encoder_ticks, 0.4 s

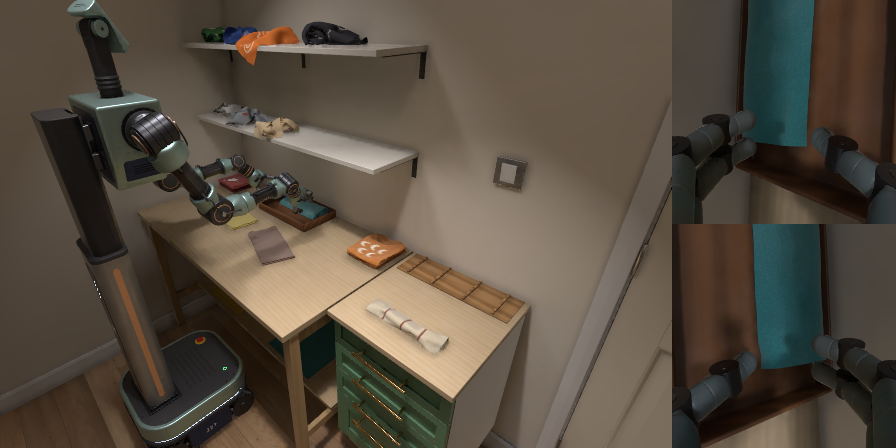R joints 21 -6 73 17 -55 -12, 673 -109 93, 61 34 -72, 77 -1 64, 42, tips 0 -30 145, 12 29 147, -12 29 146. L joints 21 -5 73 19 -55 -13, 672 118 92, 60 -35 -72, -76 0 -65, 42, tips 0 30 146, 12 -29 147, -12 -29 147. Torso joints 789. Base. Camera -274 -1313 816, 60 64 -48, 72 -70 -3
2287,1975,2875,2240,1419,1916,42,0,-30,145,12,29,147,-12,29,146,2285,1991,2878,2266,1417,1898,42,0,30,146,12,-29,147,-12,-29,147,789,0,0,2048

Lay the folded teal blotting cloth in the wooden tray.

2295,1976,2863,2241,1424,1915,42,0,-30,145,12,28,147,-12,28,146,2292,1990,2867,2266,1420,1898,41,0,30,146,12,-28,147,-12,-28,147,789,0,0,2048
